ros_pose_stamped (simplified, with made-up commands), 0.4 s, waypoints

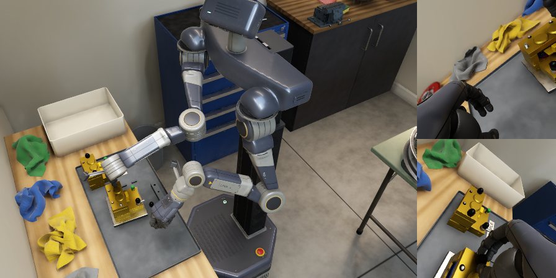R 515 -69 118, 0 -1 -100, -14 -99 1, 9, tips 14 33 124, 24 58 125, 6 56 125, -10 43 56, -22 42 51. L 416 190 122, 0 0 -100, -100 0 0, 28, tips 15 -25 124, 23 -68 126, 6 -68 126, -10 -40 66, -22 -39 60. Base. Camera 638 915 1272, -34 -62 -71, -88 48 0
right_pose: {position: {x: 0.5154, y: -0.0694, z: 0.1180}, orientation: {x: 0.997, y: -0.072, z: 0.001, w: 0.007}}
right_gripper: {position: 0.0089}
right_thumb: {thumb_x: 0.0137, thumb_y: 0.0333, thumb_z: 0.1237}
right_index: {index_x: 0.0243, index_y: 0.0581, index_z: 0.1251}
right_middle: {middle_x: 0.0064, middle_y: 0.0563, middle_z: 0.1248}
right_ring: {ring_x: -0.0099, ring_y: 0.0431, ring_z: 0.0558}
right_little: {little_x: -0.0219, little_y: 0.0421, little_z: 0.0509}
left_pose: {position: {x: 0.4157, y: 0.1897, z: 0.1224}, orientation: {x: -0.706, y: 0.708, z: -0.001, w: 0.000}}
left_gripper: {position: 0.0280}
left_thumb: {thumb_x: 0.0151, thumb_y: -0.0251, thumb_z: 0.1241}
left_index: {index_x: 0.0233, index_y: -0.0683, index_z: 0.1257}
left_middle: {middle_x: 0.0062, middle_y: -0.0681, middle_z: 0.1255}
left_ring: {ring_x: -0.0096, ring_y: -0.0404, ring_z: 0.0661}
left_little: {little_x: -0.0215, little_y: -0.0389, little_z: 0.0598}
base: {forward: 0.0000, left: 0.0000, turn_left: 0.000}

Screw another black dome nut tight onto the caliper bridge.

right_pose: {position: {x: 0.5162, y: -0.0711, z: 0.1184}, orientation: {x: 0.962, y: -0.271, z: 0.001, w: 0.006}}
right_gripper: {position: 0.0000}
right_thumb: {thumb_x: 0.0180, thumb_y: 0.0489, thumb_z: 0.1187}
right_index: {index_x: 0.0224, index_y: 0.0499, index_z: 0.1221}
right_middle: {middle_x: 0.0056, middle_y: 0.0502, middle_z: 0.1217}
right_ring: {ring_x: -0.0100, ring_y: 0.0433, ring_z: 0.0557}
right_little: {little_x: -0.0215, little_y: 0.0421, little_z: 0.0508}
left_pose: {position: {x: 0.4160, y: 0.1892, z: 0.1228}, orientation: {x: -0.705, y: 0.709, z: -0.001, w: 0.001}}
left_gripper: {position: 0.0282}
left_thumb: {thumb_x: 0.0146, thumb_y: -0.0250, thumb_z: 0.1238}
left_index: {index_x: 0.0233, index_y: -0.0682, index_z: 0.1257}
left_middle: {middle_x: 0.0061, middle_y: -0.0681, middle_z: 0.1259}
left_little: {little_x: -0.0214, little_y: -0.0390, little_z: 0.0599}
base: {forward: 0.0002, left: 0.0000, turn_left: 0.000}
